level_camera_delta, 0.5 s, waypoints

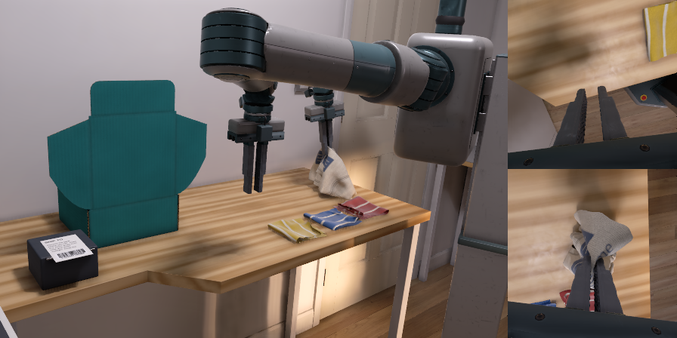R 279 391 1660, 17 98 7, 92 -18 35, 6. L 19 365 1123, 0 100 0, 86 0 51, 18. Base. Camera 547, 2 27 96, 100 -6 0

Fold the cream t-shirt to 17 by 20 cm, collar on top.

R433549474506500486498 L500500500 B500500500
